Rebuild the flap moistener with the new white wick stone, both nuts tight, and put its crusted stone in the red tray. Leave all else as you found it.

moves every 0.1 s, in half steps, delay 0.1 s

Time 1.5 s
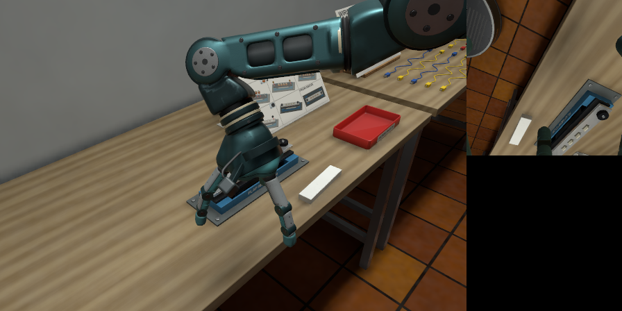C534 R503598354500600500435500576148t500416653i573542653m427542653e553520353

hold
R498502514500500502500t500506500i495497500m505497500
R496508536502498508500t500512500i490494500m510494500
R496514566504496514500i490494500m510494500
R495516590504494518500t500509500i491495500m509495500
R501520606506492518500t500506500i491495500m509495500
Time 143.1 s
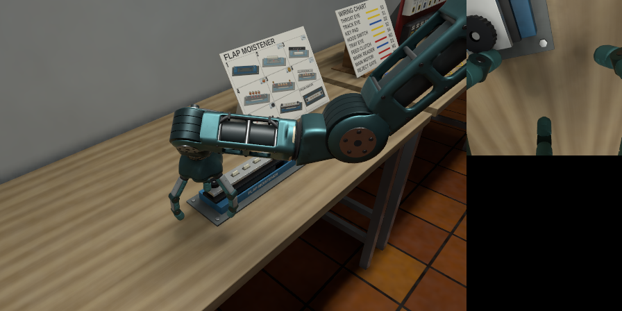C534 R478628395500600500502500400105t500444653i555532653m445532653e544568368

R512498528t500491499
R526500528t500489499
R538500522t500489499
R548502510t500491499
R544500494
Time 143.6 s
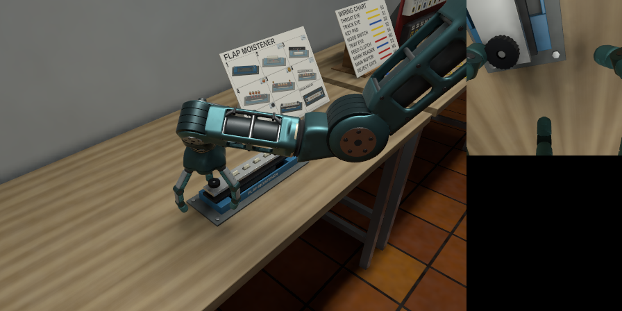C534 R483628400500600500503500400114t500430652i555532653m445532653e549571370

R530498480t500502500
R514500472t500504500
R498502472t500505501
R488502474t500506501
R476500478t500509501
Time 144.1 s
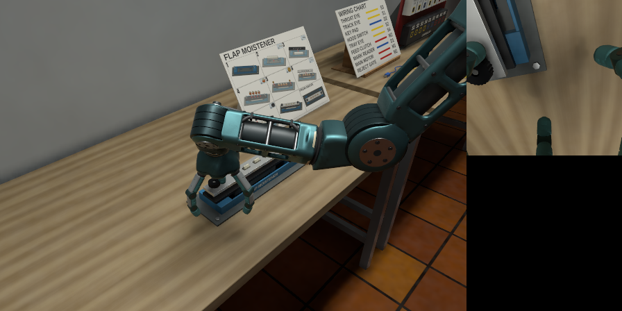C534 R488628395500600501501501400115t500429651i555532653m445532653e553573368

R464500482t500510501
R454500494t500508501
R446500506t500505501
R462504522t500499501
R482502528t500496500
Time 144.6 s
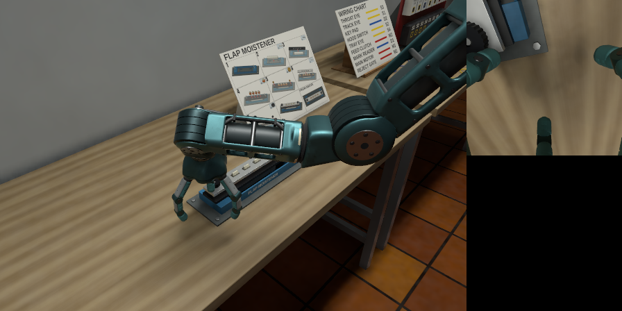C534 R479629393500600501501501400106t500443653i555532653m445532653e545568368

R502498530t500495500
R516496528t500493500
R528498524t500492499
R536500518t500491499
R534502512t500494499
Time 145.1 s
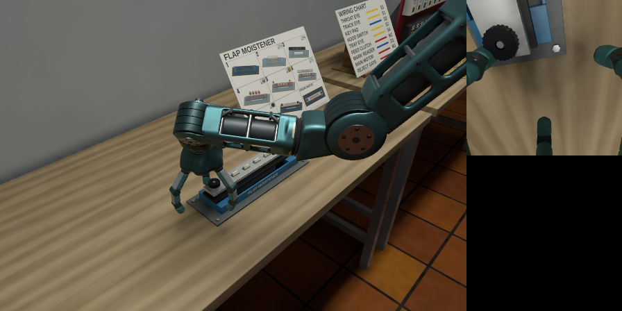C534 R479628399499600500504500400111t500435653i555532653m445532653e546568370

R520500502
R508498496t500503500
Rt500504500
Rt500505500
R498502498t500506501
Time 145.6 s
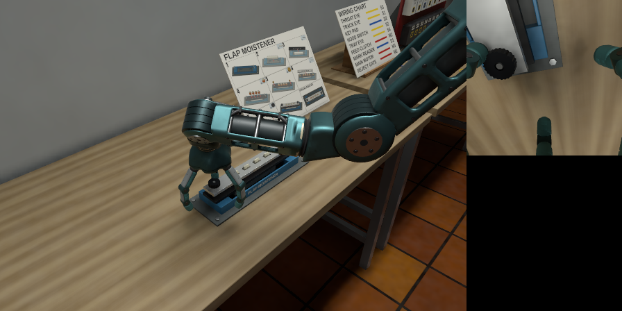C534 R483628400500600500502500400113t500431652i555532653m445532653e548570370

R506500496t500507501
R520500490t500508501
R524502482t500508501
R520500474t500509501
R508500470t500510501
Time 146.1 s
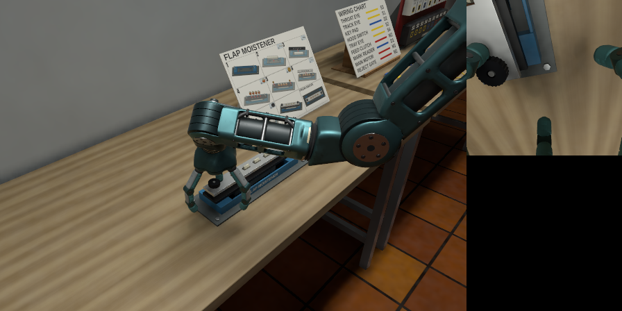C534 R487628398500600501501501400113t500433652i555532653m445532653e552573369

R494500470t500511501
R480500472
R470500480t500506500
R462500492t500502500
R464500504t500497500
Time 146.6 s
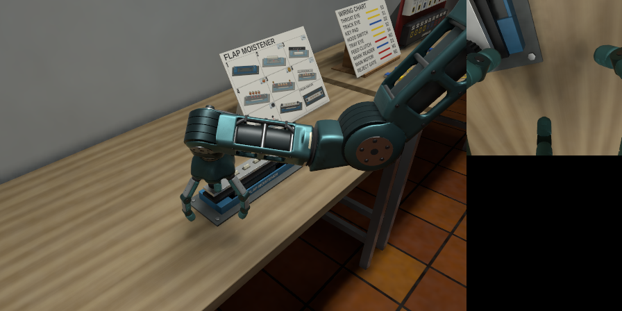C534 R483629392500600501501501400105t500444653i555532653m445532653e549571367

R472500514t500494500
R484500522t500493500
R496500526t500491499
R506500530t500490499
R518500530t500488499
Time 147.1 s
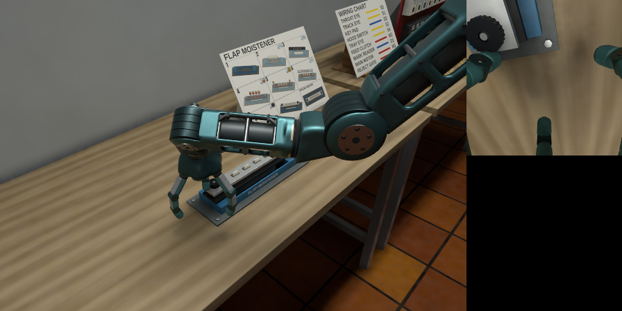C534 R478629396499600500503500400106t500443653i555532653m445532653e544568369

R532500526t500488499
R544502514t500490499
R544500498t500497499
R532498484t500501500
R518500476t500504500
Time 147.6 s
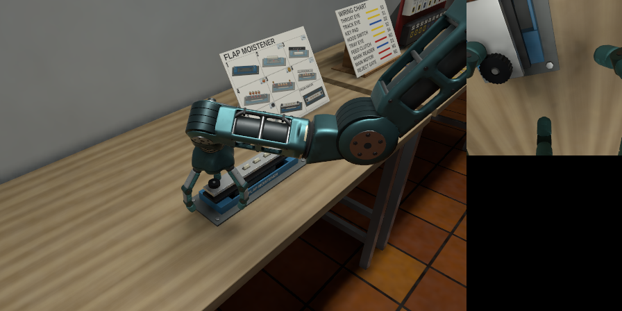C534 R486628399499600500502500400115t500429651i555532653m445532653e550572370

R504502474t500506501
R494502476t500508501
R482502476t500510501
R470500478t500511502
R458500486t500510501
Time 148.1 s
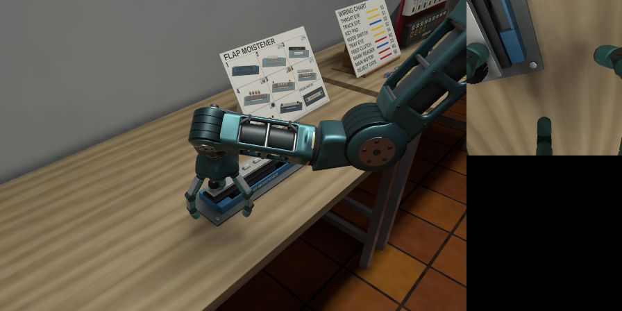C534 R487629394501600501499501400112t500434652i555532653m445532653e552573367

R450500498
R456502516
R476502526t500497500
R494498528t500496500
R510498526t500494500
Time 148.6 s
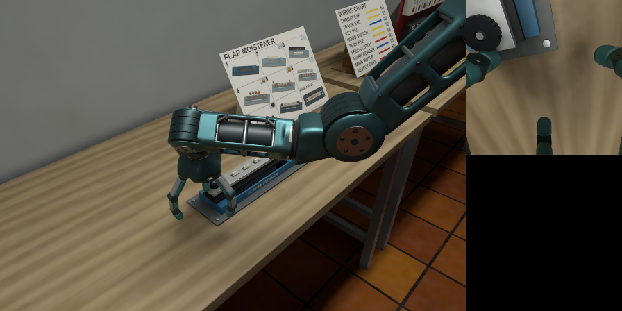C534 R478629395500600500502500400105t500444653i555532653m445532653e544567369

R522498526t500492500
R532500520t500491500
R536502516t500491499
Rt500496499
R516500500t500501500
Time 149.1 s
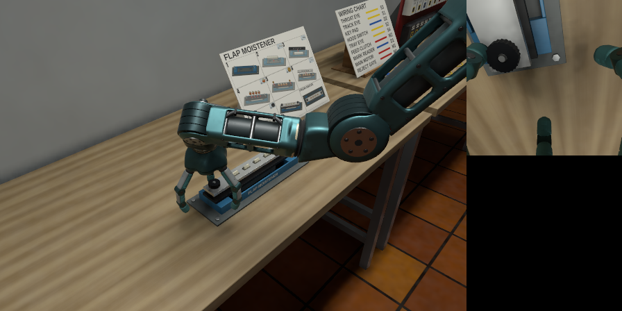C534 R482629400500600500503500400113t500432652i555532653m445532653e548570370

R506500496t500503500
hold
R496502496t500505501
R500500496t500506501
R512498494t500507501
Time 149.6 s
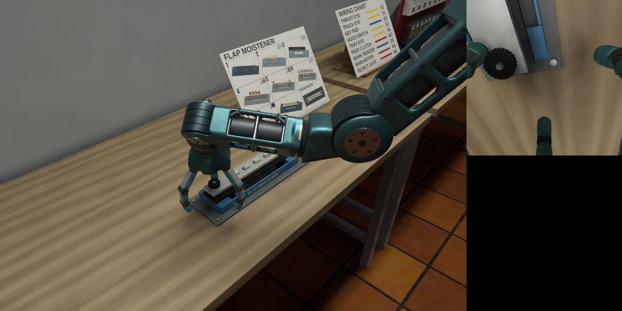C534 R483629400500600501501501400113t500431652i555532653m445532653e548570370

R524500488t500508501
R524500478t500509501
R516500472t500510501
R500500470
R488500470t500510500
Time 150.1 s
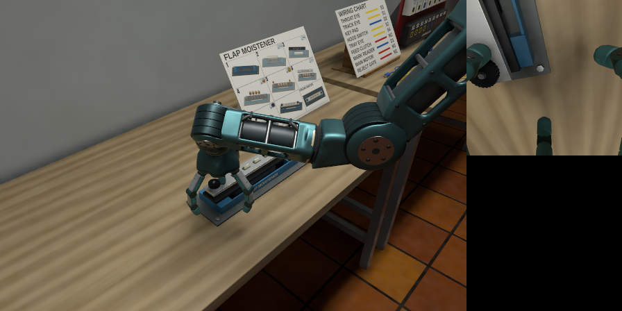C534 R488629396500600501501501400110t500436653i555532653m445532653e553573368

R474500476
R464500486
R462500498t500499500
R468500508t500497500
R478498518t500495500
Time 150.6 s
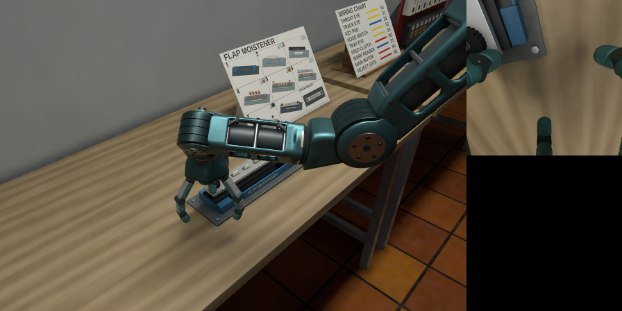C534 R480629393500600500502500400105t500444653i555532653m445532653e546569367

R488498524t500494500
R500500528t500492500
R510500530t500490500
R526502526t500488500
R538502520t500487499
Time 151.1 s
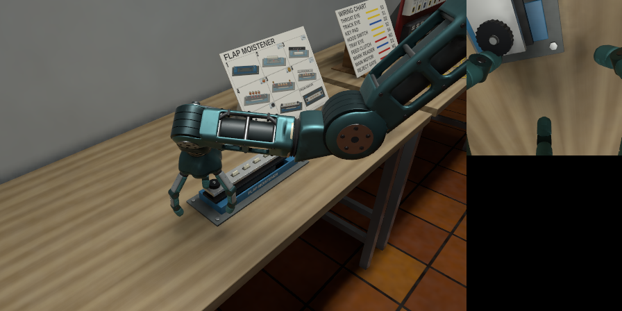C534 R478629397499600500503500400105t500443653i555532653m445532653e545568369

R548504510t500490499
R546500494
R530498480t500502500
R514500474t500504500
R498502472t500506501
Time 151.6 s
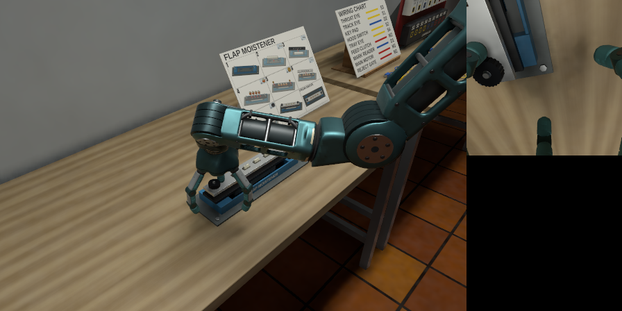C534 R487629397499600500502500400114t500430652i555532653m445532653e552573369

R492502474t500507501
R498500478t500509501
R508500488t500510501
R514502514
R512500542t500501500
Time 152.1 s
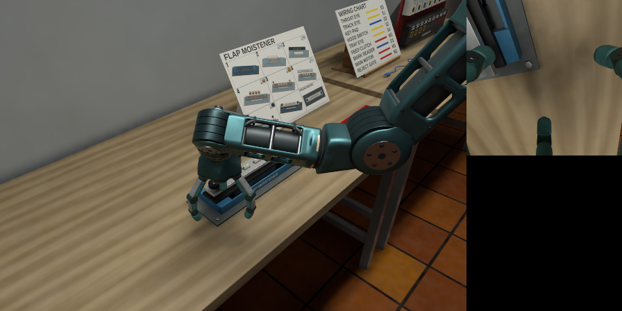C534 R489629394500600501501501400108t500439653i555532653m445532653e555575367

R498496558500494500500t500498500
R480490560500488500500t500499500i498499500m502499500
R472488556500472500500t500505500i493496500m507496500
R470488550500454500500t500511500i490494500m510494500
R478492536500440500500i490494500m510494500
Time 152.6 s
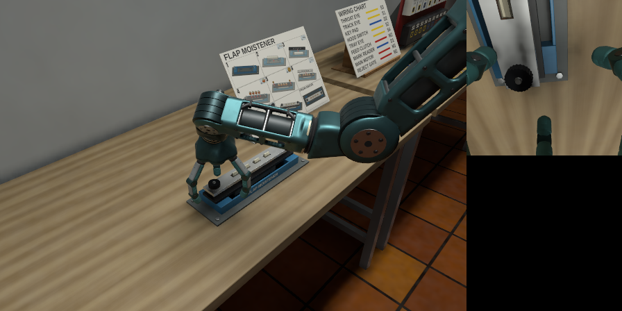C534 R484627409500600500522500403097t500443653i549528653m450529653e552572374

R488498524500434502500t500507500i490494500m510494500
R496502512500432502500t500504500i490494500m510494500
R500504504502434502500t500504500i490494500m510494500
R500508500502446502500t500508500i490494500m510494500
R500510500500460500500t500512500i489494500m511494500
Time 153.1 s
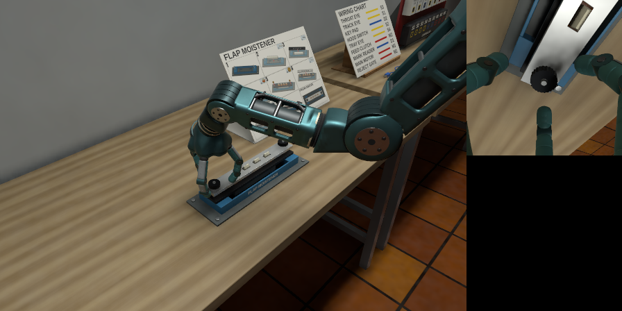C534 R483628412500600501573501431069t500453653i535520653m465520653e557575376

R500508500500478500500t500512500i489494500m511494500
R500504500t500512500i489494500m511494500
Rt500513500i489494500m511494500
Rt500513500i489494500m511494500
Rt500513500i495497500m507496500
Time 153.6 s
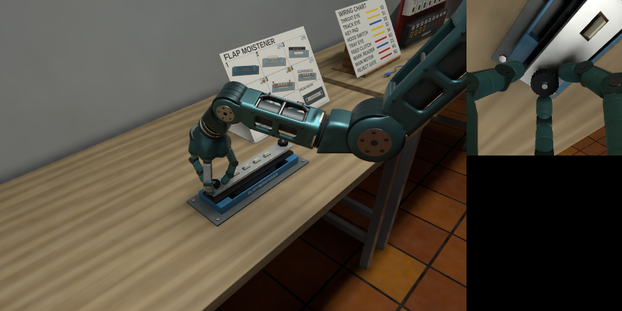C534 R483628412500600501579501439032t500473653i520511653m480511653e558575377

Rt500511500i499499500m505497500
Rt500501499i495497498m504498498
Rt500505496i487493493m512493493
Rt500510493i480489489m518490489
Rt500513493i479488488m520489488
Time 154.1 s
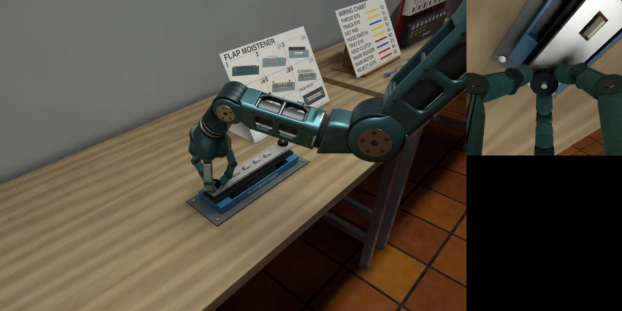C534 R483629412500600500579500439024t500479652i518510652m483510652e558575377

Rt500512494i480489489
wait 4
R500496500
hold
hold
R500496500500534500500t500518491i473484482m526485483
R500498500500570500500t500522488i469482477m530483478
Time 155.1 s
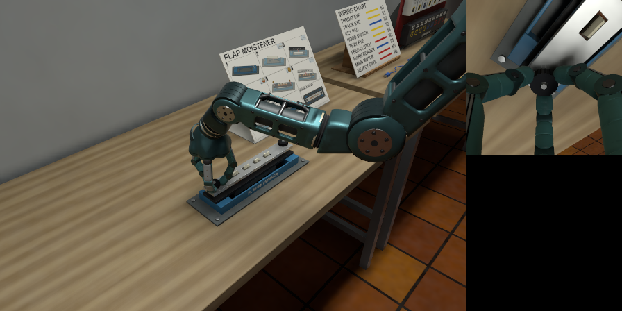C534 R483629412500600500577500436023t500479651i517510652m483510652e557575376

R500498500500584500500i469482477m531482477
R500496500500586500500
R500496500500586500500
R500496500500586500500
R500496500500584500500
